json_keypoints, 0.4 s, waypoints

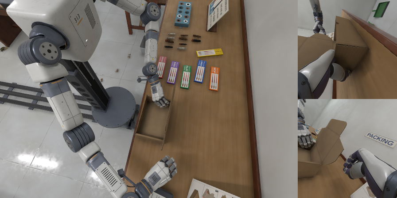R 569 -450 951, 40 53 -75, 45 60 66, 0, tips 16 41 123, 21 55 124, 4 57 124, -13 56 122, -27 58 109. L 508 -122 822, 63 -10 -77, -1 99 -13, 5, tips 14 -36 123, 20 -55 124, 5 -57 125, -12 -60 121, -28 -62 109. Base. Camera 518 -500 1676, -11 41 -90, 98 20 -3
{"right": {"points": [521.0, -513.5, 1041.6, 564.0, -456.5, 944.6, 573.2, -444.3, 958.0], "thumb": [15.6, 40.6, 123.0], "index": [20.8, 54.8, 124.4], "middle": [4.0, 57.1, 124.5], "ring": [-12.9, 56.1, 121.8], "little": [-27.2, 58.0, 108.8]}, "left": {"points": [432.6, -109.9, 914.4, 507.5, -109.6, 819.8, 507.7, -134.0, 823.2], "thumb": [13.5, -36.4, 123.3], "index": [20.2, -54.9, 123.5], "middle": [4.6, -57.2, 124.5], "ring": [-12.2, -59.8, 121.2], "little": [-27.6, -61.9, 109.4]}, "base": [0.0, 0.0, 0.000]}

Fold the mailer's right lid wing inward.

{"right": {"points": [521.8, -492.3, 1039.9, 564.8, -435.7, 942.7, 573.9, -423.7, 955.8], "thumb": [16.3, 50.4, 120.2], "index": [20.9, 49.9, 123.0], "middle": [4.0, 54.2, 124.4], "ring": [-13.0, 56.0, 121.8], "little": [-27.3, 57.9, 108.9]}, "left": {"points": [433.0, -108.9, 903.8, 509.2, -111.1, 810.5, 509.2, -131.0, 813.2], "thumb": [17.6, -57.3, 115.4], "index": [19.9, -48.0, 120.7], "middle": [4.7, -52.3, 122.5], "ring": [-11.9, -58.4, 121.1], "little": [-27.5, -60.4, 109.1]}, "base": [-0.1, 0.0, 0.000]}
